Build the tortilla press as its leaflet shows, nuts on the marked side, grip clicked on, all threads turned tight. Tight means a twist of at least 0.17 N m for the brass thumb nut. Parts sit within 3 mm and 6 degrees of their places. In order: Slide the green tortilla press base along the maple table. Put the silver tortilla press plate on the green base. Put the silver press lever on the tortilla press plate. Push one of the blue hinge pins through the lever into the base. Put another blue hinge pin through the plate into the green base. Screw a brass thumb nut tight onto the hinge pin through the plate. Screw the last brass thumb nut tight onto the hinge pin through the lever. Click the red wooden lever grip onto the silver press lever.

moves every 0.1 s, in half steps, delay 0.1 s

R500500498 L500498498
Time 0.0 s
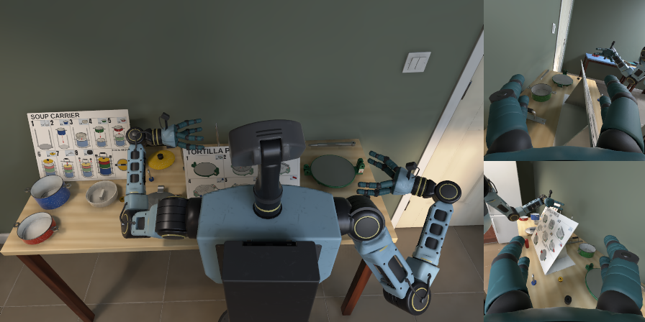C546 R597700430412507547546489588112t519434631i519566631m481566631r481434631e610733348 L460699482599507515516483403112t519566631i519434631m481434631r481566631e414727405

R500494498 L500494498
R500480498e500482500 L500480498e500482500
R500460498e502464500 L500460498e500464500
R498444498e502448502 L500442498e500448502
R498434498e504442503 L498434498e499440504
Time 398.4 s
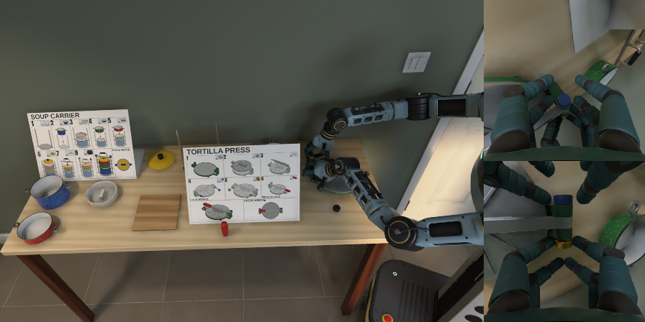C546 R572757505471596503407471524023t519480629i519519630m481507628r481492628e665696507 L567757482459574553421442519030t518523631i519477631m481477631r481523631e616712381

L512480499511508488500
L510482506519514480500e497502488
L510482512526518474500
L509482516531520468500
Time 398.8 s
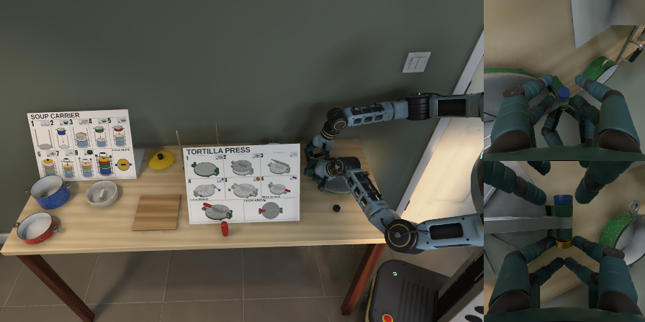C546 R573757505471596503407471524022t519481629i519519630m481507628r481492628e665696507 L568755482464574558418446519030t518523631i519477631m481477631r481523631e615713379

Ri500496498 L509480518533520468500
L507480519533518468500
Ri500495498 L507484519530516473500
L504490515525514478500
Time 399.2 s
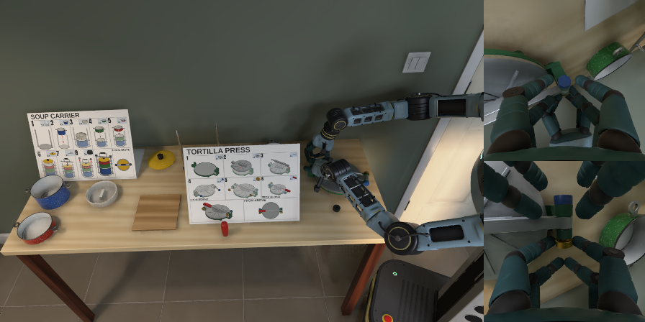C546 R572757505471596503407471524022t519481629i519518630m481507628r481492628e665696507 L570752486483568572412457520030t518523631i519477631m481477631r481523631e614712378

Rt500502499 L501500512517510485500
Ri500495499 L500508508
L500510506
L501510504
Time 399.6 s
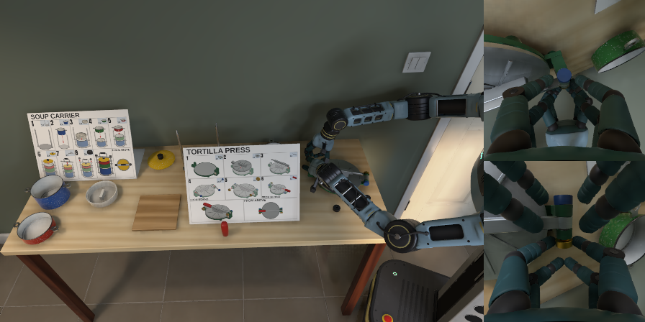C546 R572757505471596503407471524022t519481629i519518629m481507628r481492628e665696507 L570752488495561579409464522030t518523631i519477631m481477631r481523631e614712380

hold
hold
hold
L501498498
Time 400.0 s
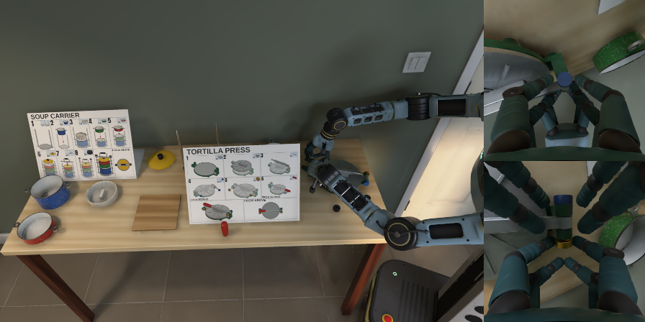C546 R572757505471596503407471524022t519481629i519518630m481507628r481492628e665696507 L570753489495560580409464522030t518523631i519477631m481477631r481523631e615711381

Ri500495498
hold
R503496497501500502500 Lt500494500i500506500m500505500r500495500
R503498497502500508500
R504498499505500517500 Lt500494500i500506500r500495500
R506498498508500527500 Lt500494500i500506500m500505500r500495500
R506500498510500535500 Lt500499500i500501500m500505500r500495500
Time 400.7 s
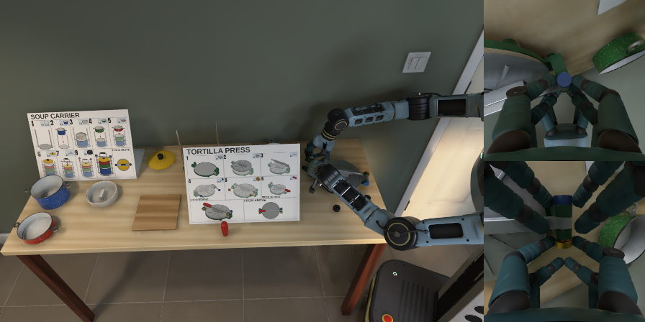C546 R572757505468595504408468524022t519480629i519518630m481507628r481492628e667696508 L570753489495560580409464522020t518518631i519481632m481481631r481519631e615711381

R508500498510500541500i500494499 Lm500505500r500495500
R508500498510500541500 Lm500505500r500495500
R507500496508500535500 L501498498i500501499m500505500r500495500
R505500496506498527500 Lm500505500r500495500
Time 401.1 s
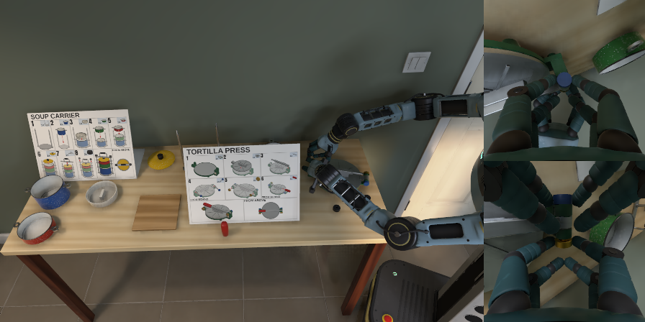C546 R573757505450586509417449522021t519480629i519518630m481507628r481492628e676701513 L570753489495560580409464522020t518518632i519482632m481486631r481514631e615711381

R503500497505498517500i500495498 Lm500505500r500495500
Lm500505500r500495500
R503498497501500504500 Lm500505500r500495500
Lt500497499i500503499m500502499r500498499
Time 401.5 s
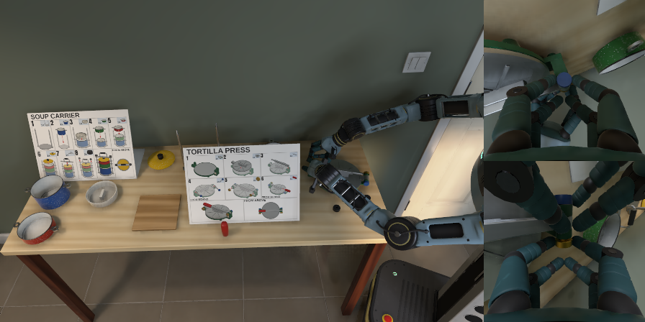C546 R573757505440579511423439520021t519481629i519517630m481507628r481492628e680703515 L570753489495560580409464522020t518518632i519481631m481491631r481508631e615711381

Lt500486494i500520492m500517491r500482490
R501498498 Lt500476488i500535481m500530479r500469478
Ri500495497 Lt500471484i500541473m500536471r500463470
Rt500501500
Rt500498502i500497500m500503502r500497502 Lr500465471
Rt500509498i500483494m500487494r500513494
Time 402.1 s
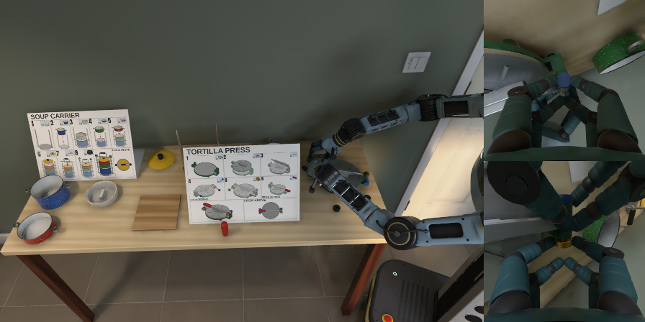C546 R573757505439579511424439520021t519481629i519517629m481507628r481492628e681703515 L570753489495560580409464522015t518515630i519484631m481495630r481504630e615711381

R503498497499500498500t500519492i500469484m500473483r500527483 Li500540473
Rt500525488i500462476m500467475r500533476
R503498497
R503498497499500498500i500462476m500468476r500532477
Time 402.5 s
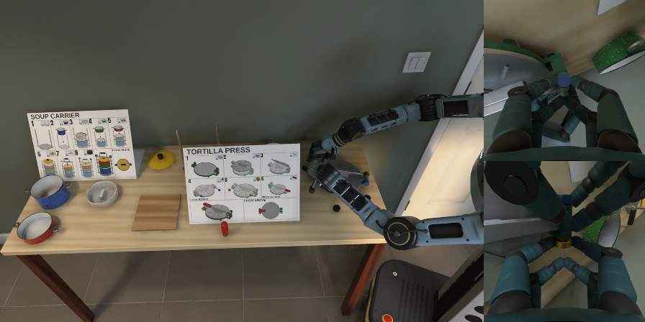C546 R573757505440579511423439520017t519483629i519516629m481504628r481495628e680703515 L570753489495560580409464522015t518515630i519484631m481495630r481504630e615711381

hold
R503498497501500496500
Rr500531476
R501498498500500492500
R501498498496500487500
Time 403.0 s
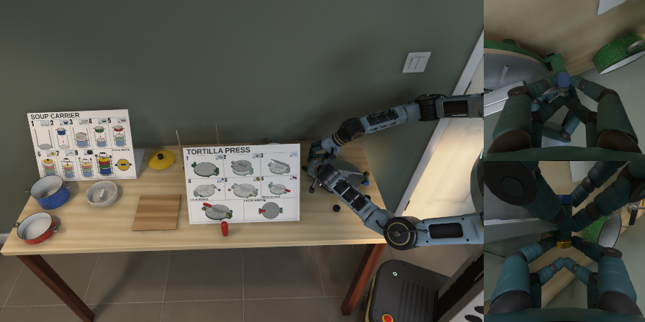C546 R573757505441580511422440520017t519483629i519515629m481504628r481495628e680703515 L570753489495560580409464522015t518515630i519484631m481495630r481504630e615711381

R501496498495498481500
R501496498493500475500
R499496498494500471500
R499496498494500471500
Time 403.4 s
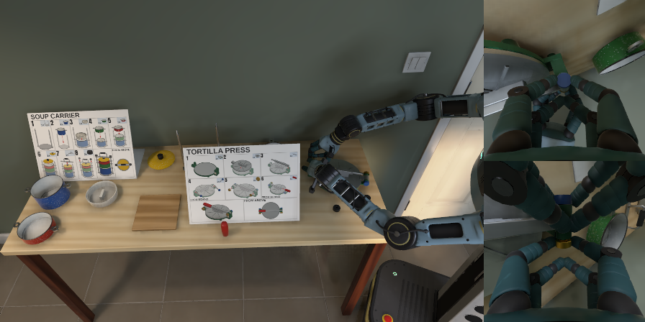C546 R573757505448585509418447521017t519483629i519515630m481504628r481495628e676701513 L570753489495560580409464522015t518515630i519484631m481495630r481504630e615711381

R499496498493498469500
R501496498492498471500
R501496498493500475500
R501496498495500481500
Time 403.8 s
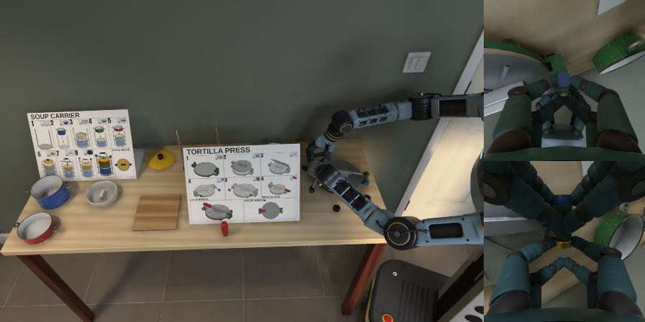C546 R572757505463593505410462523017t519483629i519515629m481504628r481495628e669698510 L570753489495560580409464522015t518515630i519484631m481495630r481504630e615711381

hold
hold
hold
hold
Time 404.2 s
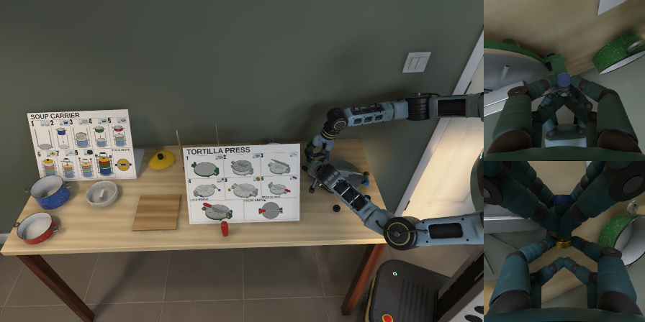C546 R572757505470595503407470524017t519482629i519515629m481504628r481495628e665696507 L570753489495560580409464522015t518515630i519484631m481495630r481504630e615711381

Rt500522490i500465478m500471478r500529479
Rt500510496i500483492m500486492r500514492
Rt500499500i500501500m500501500r500499500
Rt500497500i500503500m500503500r500497500 Lt500473486i500540472
R503496497t500498500i500502500m500502500r500498500
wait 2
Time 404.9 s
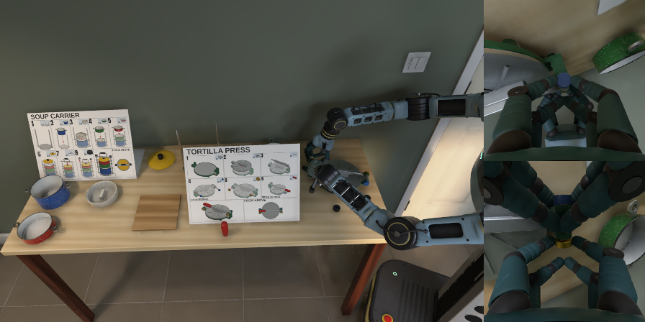C546 R572757505471596503407471524023t519479629i519518630m481507629r481492629e665696507 L570753489495560580409464522015t518515630i519484631m481495630r481504630e615711381

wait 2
R503498497502500506500
R503498497504500515500
R506500498508500529500e542516532
R508502500511500540500i500499500
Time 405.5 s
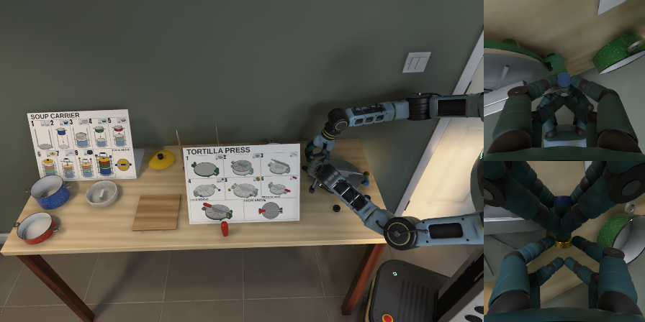C546 R572756505467594504409467523023t519479629i519518630m481507629r481492629e666696508 L570753489495560580409464522015t518515630i519484631m481495630r481504630e615711381

R508502498514500548500
R509502495513500553500
R509500493512500549500t500502500i500499500
R507500494510500541500
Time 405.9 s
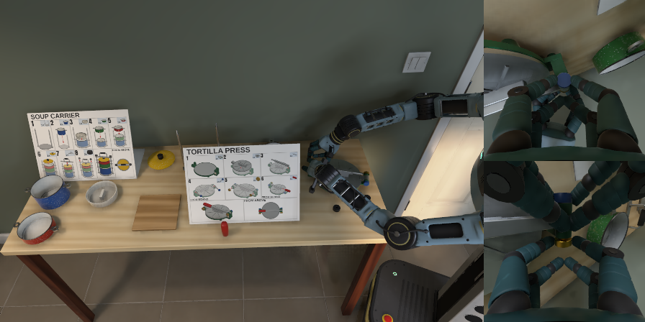C546 R573757505444582511420443520023t519479629i519518630m481507629r481492629e677700514 L570753489495560580409464522015t518515630i519484631m481495630r481504630e615711381

R505498495506498529500t500502500
R503498495
Rt500502499i500498499
Ri500497499
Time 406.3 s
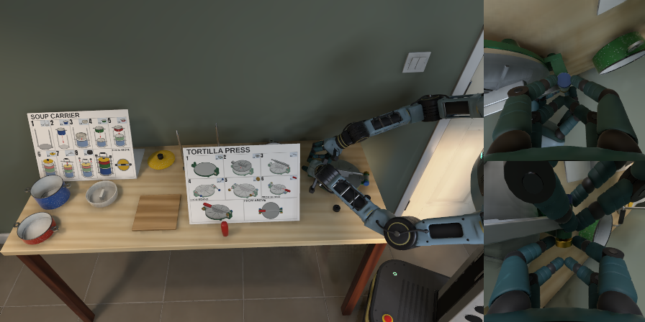C546 R573757505432572513430431518022t519480630i519519630m481507629r481492629e684704516 L570753489495560580409464522015t518515630i519484631m481495630r481504630e615711381

Rt500503499
hold
Rt500497502i500501501m500505503r500496503
Rt500504500i500490497m500494498r500506498
Rt500515495i500474489m500479488r500521489
R501498498499502498500t500525487i500462476m500465474r500534475
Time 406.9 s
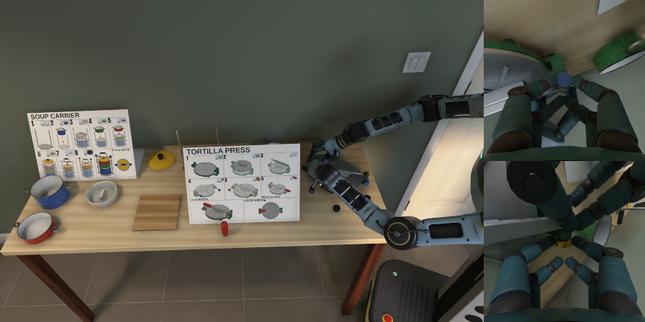C546 R573757505432572513430431518021t519480630i519517630m481507629r481492629e684704516 L570753489495560580409464522015t518515630i519484631m481495630r481504630e615711381

Rt500525487i500463476r500531476
R503498497499500496500t500525488i500462475m500467475r500532476
Rm500468475
R501496498498500494500
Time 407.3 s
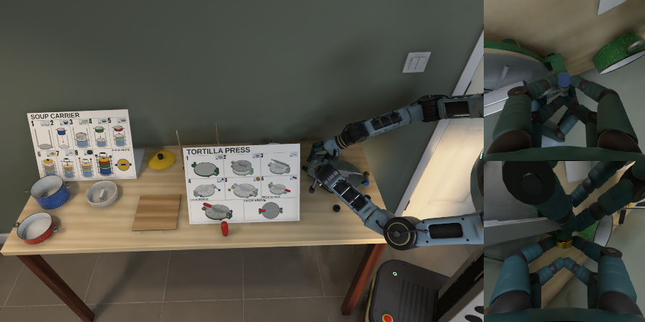C546 R573757505433573513429432518018t519483629i519516630m481504628r481495628e684704516 L570753489495560580409464522015t518515630i519484631m481495630r481504630e615711381

R501496498497500488500
R499496498496500480500
R499496498494500471500
R499496498492500465500
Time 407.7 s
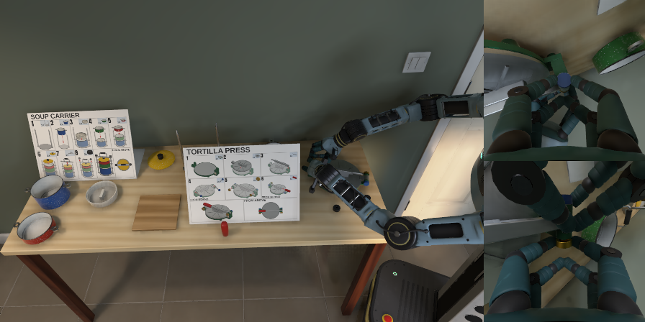C546 R573757505438578512425437519017t519483629i519516630m481504628r481495628e682703515 L570753489495560580409464522015t518515630i519484631m481495630r481504630e615711381

R499494498489500462500
R499494498489500462500
R499494498489500462500
R499496498492500465500
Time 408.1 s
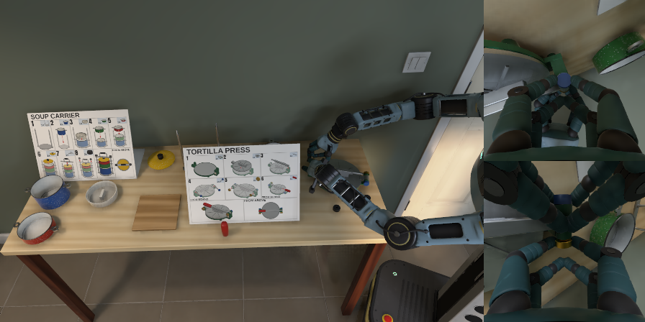C546 R572757505455589507414455522016t519483629i519515630m481504628r481495628e674699513 L570753489495560580409464522015t518515630i519484631m481495630r481504630e615711381

R501496498494500471500
R501496498496500478500
hold
R503498497498500494500
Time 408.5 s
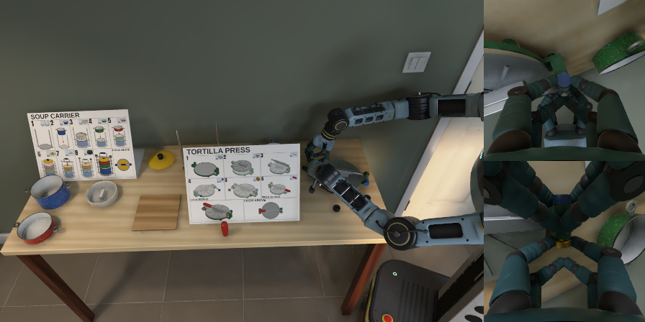C546 R572757505469595504408469524016t519482629i519514629m481504628r481495628e666696508 L570753489495560580409464522015t518515630i519484631m481495630r481504630e615711381

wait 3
Rt500517493i500475487m500477486r500523486
R505496496t500504499i500494498m500494498r500506498
Rt500498500i500502500m500502500r500498500
Rt500498500i500502500m500502500r500498500
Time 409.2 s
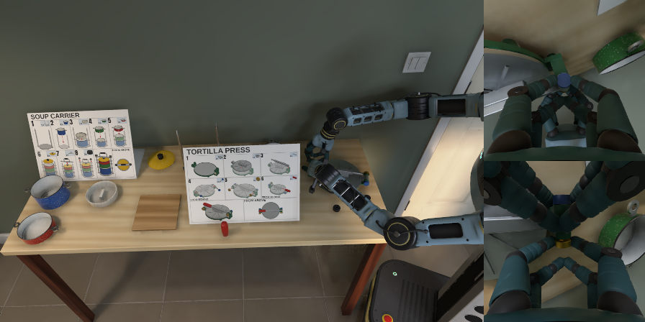C546 R572756505471596503407471524018t519481630i519515629m481505629r481494629e665695507 L570753489495560580409464522015t518515630i519484631m481495630r481504630e615711381

Lt501474486i500540471
hold
Rt500501500
Rt500504499
R501498498501500504500
R503498497503500512500i500498499
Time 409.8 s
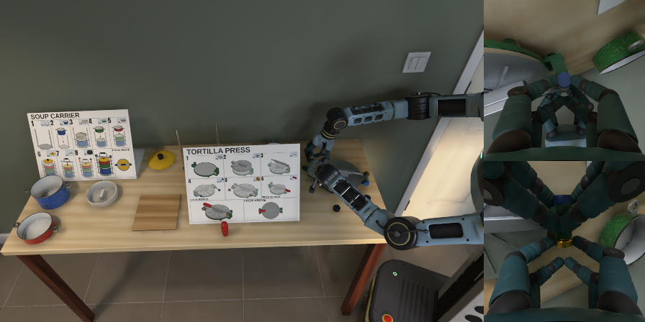C546 R573756505471596503407471524021t519481629i519518630m481507629r481492629e665695507 L570753489495560580409464522015t519515630i519484630m481495630r481504630e615711381

R504500499506500521500t500503500
R506500498510500535500e550518536
R506502498513500544500i500498499
R507502496513500553500t500503499
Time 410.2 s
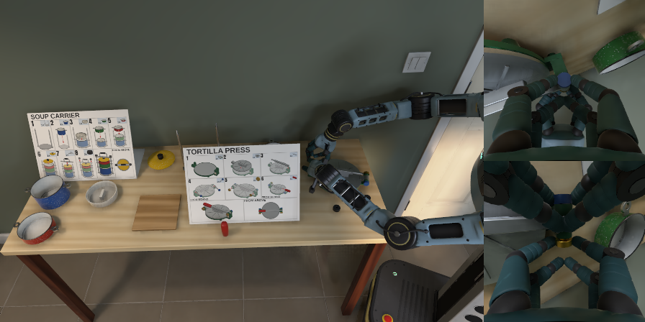C546 R573756505460591507412459523021t519481630i519518629m481507629r481492629e669697510 L570753489495560580409464522015t519515630i519484630m481495630r481504630e615711381

R507502496513500553500t500504499i500497499
R505500495511498547500
R504500493508498535500t500504499
R502498493505498524500t500505499
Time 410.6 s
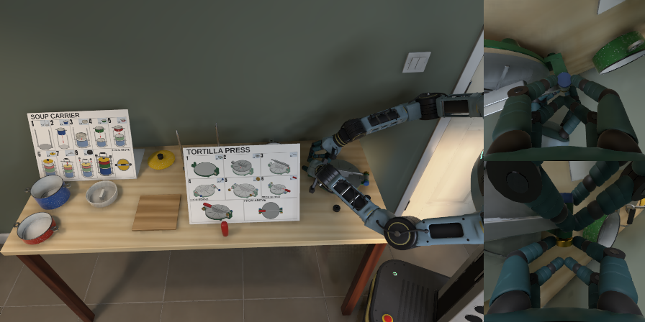C546 R573757505437577512425436519021t519482630i519519629m481507629r481492629e680702516 L570753489495560580409464522015t519515630i519484630m481495630r481504630e615711381

Ri500495499
hold
Rt500505499i500494499
hold
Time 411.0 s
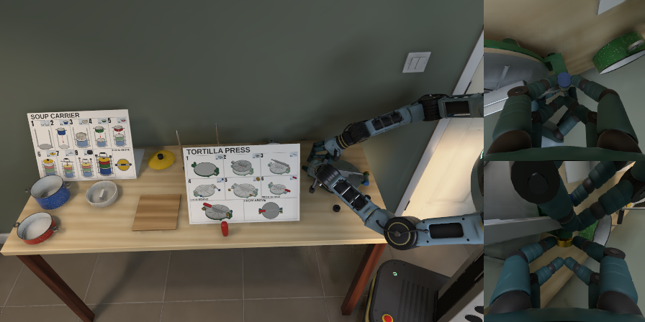C546 R573757505432572513430430518021t518482630i519519630m481507629r481492629e684704516 L570753489495560580409464522015t519515630i519484630m481495630r481504630e615711381

R499498498t500506498i500493498
Rt500502500i500497500m500502501r500498501
R499498498499502498500t500511496i500482493m500486493r500514493
Rt500521491i500468484m500473483r500527483
R499498498499502496500t500527486i500461476m500467475r500533475
Rr500531477
R499500498501500496500r500531477
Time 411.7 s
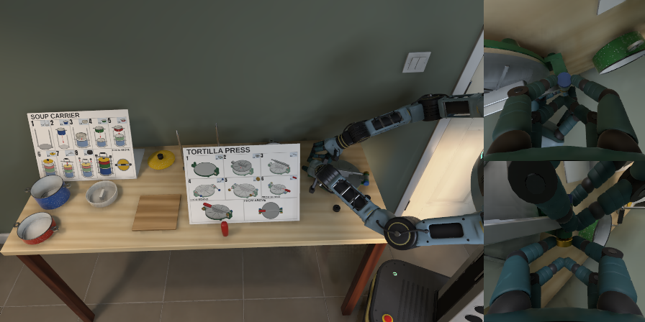C546 R573757505432572513430431518018t518483630i519517630m481504628r481495628e684704516 L570753489495560580409464522015t519515630i519484630m481495630r481504630e615711381

R498500499501500496500m500469476
R498500499499500490500
R498500499496500485500 Lt499474487i501540471
R496500499493500475500 Li501540471
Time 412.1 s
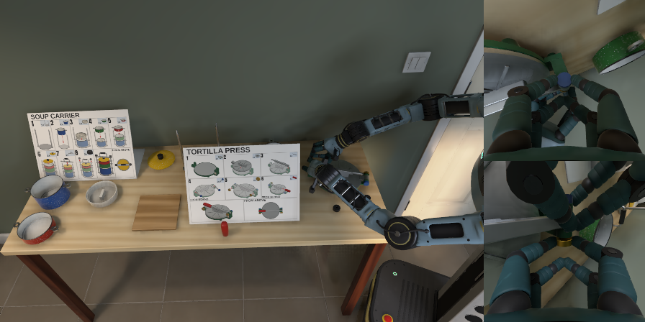C546 R573756505434574513428433518017t518484629i519517630m481504628r481495628e683703516 L570753489495560580409464522015t519515630i519484630m481495630r481504630e615711382

R496498499493500467500 Li501540471
R496498499491500461500 Li501540471
R496496499491500459500 Li501540471
R498496499491500459500 Li501540471
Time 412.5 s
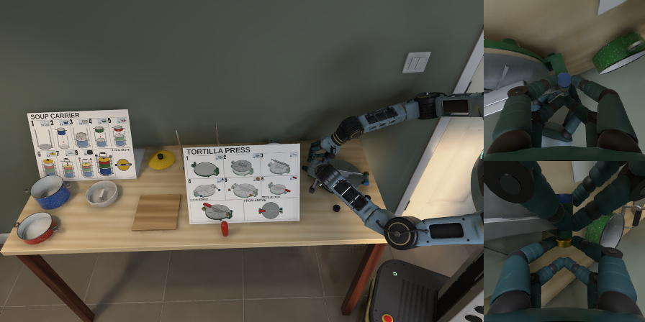C546 R573757505446583510419445521017t518484629i519517630m481504628r481495628e677700515 L570753489495560580409464522015t518515630i519484630m481495630r481504630e615711381

R498496499491500461500 Li501540471
R499496498491500467500 Li501540471
R499496498493500475500 Li502540471
Li502540471
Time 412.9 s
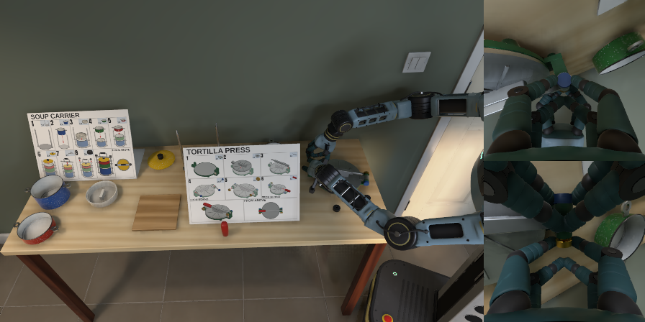C546 R572757505464593505410464523016t518483629i519515629m481504628r481495628e668696510 L570753489495560580409464522015t518515630i519484630m481495630r481504630e615711381

R503496497 Li502540471
R503496497499500496500 Li502540471
Ri500465479 Li502540471
Li502540471
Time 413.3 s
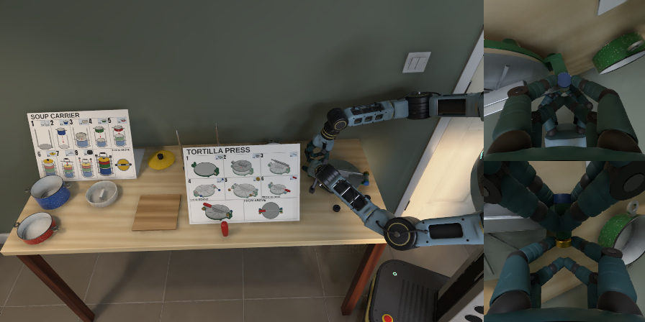C546 R572757505470595503408470523016t518483630i519515629m481504628r481495628e665695508 L570753489495560580409464522015t518515630i519484630m481495630r481504630e615711381

Li502540471
Rt500518492i500476488m500478486r500522486 Li502540471
R503496497t500504499i500494498m500494498r500506498 Li502540471
Rt500498500i500502500m500502500r500498500 Li502540471
Rt500497500i500503500m500503500r500497500 Li502540471
Rm500502499 Li502540471
R503498497 Li502540471
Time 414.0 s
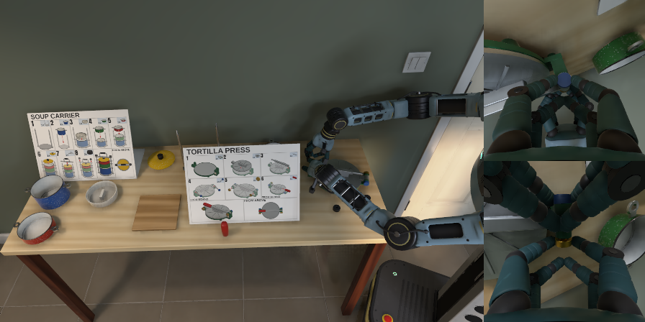C546 R572756505470595503407470524022t518480630i519518629m481507629r481492629e665695508 L570753489495560580409464522015t518515630i519484630m481495630r481504630e615711381

Rt500501500 Li502540471
Rt500503500 Li502540471
R504498499502500501500 Li502540471
R504498499503500512500 Li502540471
R504500499507500523500t500502499i500499500 Li502540471
R506500498511502538500t500502499 Li502540471
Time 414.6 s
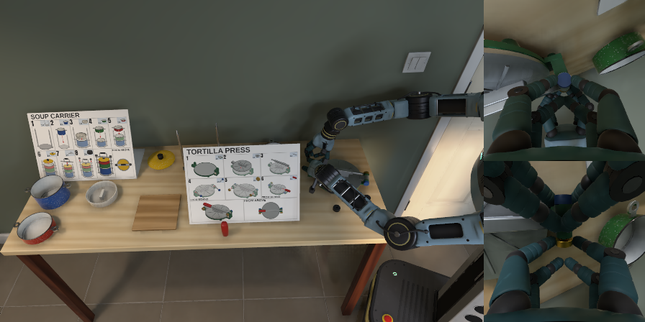C546 R573756505469595504408469523022t518481630i519519629m481508628r481491628e666695508 L570753489495560580409464522015t518515630i519484630m481495630r481504630e615711381

R508500498513500546500t500503499e565524540 Li502540471
R507500496511500547500 Li502540471
R505500495509500539500 Li502540471
Li502540471
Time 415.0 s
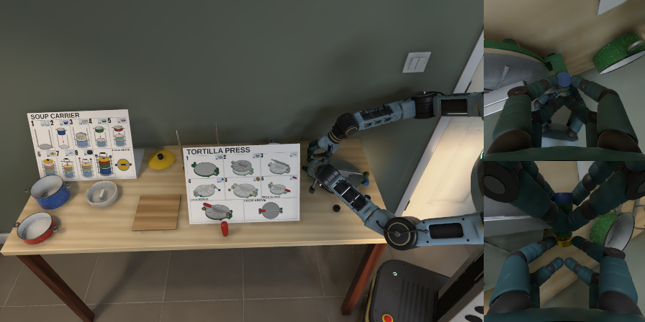C546 R573757505450586510417449521021t518482630i519519629m481508628r481491628e675699514 L570753489495560580409464522015t518515630i519484630m481495630r481504630e615711381

Rt500503500 Li502540471
Li502540471
Rt500504499i500498499 Li502540471
Rt500504499 Li502540471
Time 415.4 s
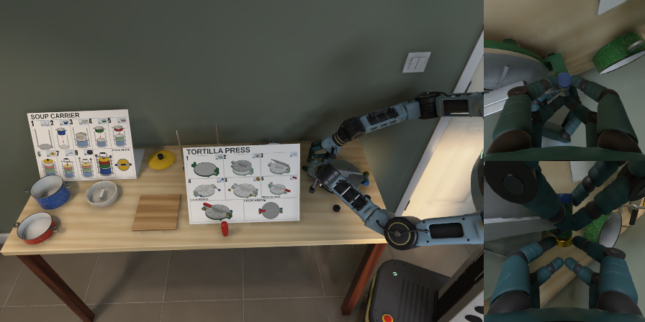C546 R573756505441580511422440520022t518482630i519519630m481508628r481491628e679700516 L570753489495560580409464522015t518515630i519484630m481495630r481504630e615711381

Li502540471
Rt500501500i500500501m500504502r500497502 Li502540471
Rt500511497i500483495m500488495r500513495 Li502540471
R499498498499500498500t500521491i500469485m500474484r500527484 Li502540471
Rt500526486i500462477m500467476r500533476 Li502540471
Rm500470477r500530477 Li502540471
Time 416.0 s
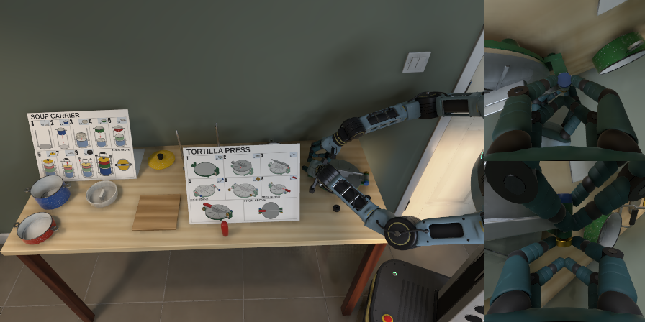C546 R573757505441580511422441520018t518483630i519517630m481505627r481495628e679700516 L570753489495560580409464522015t518515630i519484630m481495630r481504630e615711381

R499498498499500498500t501526487i500463477m500470477r500530477 Li502540471
R499498498499500496500 Li502540471
R499498498497500490500i500462476 Li502540471
R499496496496500485500t500525488 Li502540471
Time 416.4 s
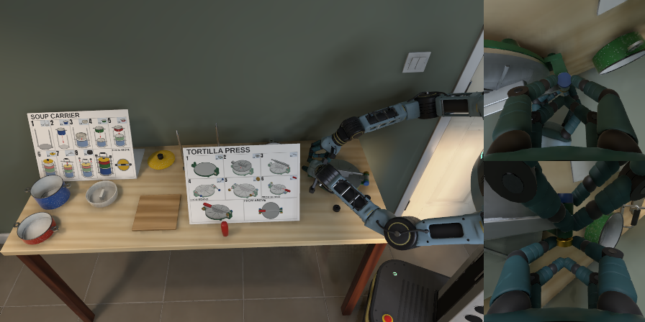C546 R573757505443581510421442520017t519484629i519517630m481504627r481495628e679700516 L570753489495560580409464522015t518515630i519484630m481495630r481504630e615711381

R497496497493500477500 Li502540471
R498496499493500469500 Li502540471
R498496499492500463500 Li502540471
R497496497492500463500 Li502540471
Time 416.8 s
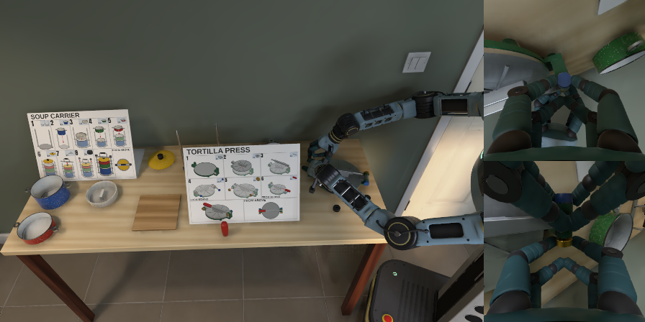C546 R573757505453588508415453522017t519483629i519516629m481504627r481495628e675698514 L570753489495560580409464522015t518515630i519484630m481495630r481504630e615711381

R499496496491500469500t500526487i500464477 Li502540471
R499496496493500475500 Li502540471
Li502540470
Ri500466479m500470478 Li502540470
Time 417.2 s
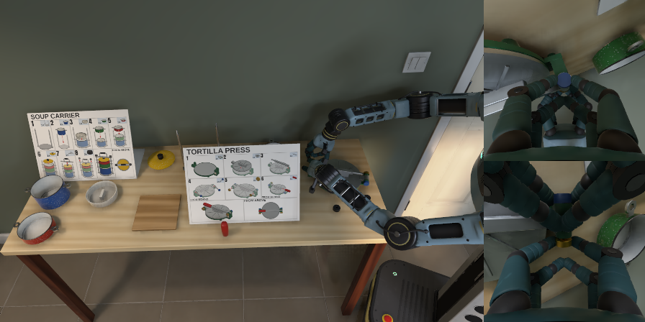C546 R572757505468595504408468523016t518483630i519515629m481504627r481495628e667695509 L570753489495560580409464522015t518515630i519484630m481495630r481504630e615711381

Li502540470
Li502540471
Li502540471
Li502540471
Rt500518492i500477488m500480487r500521487 Li502540471
Rt500504499i500494498m500495498r500505498 Li502540471
Rt500498500i500502500m500502500r500498500 Li502540471
Rt500496500i500503500m500503500r500497500 Li502540471
R503498497t500496500i500504500m500504500r500496500 Li502540471
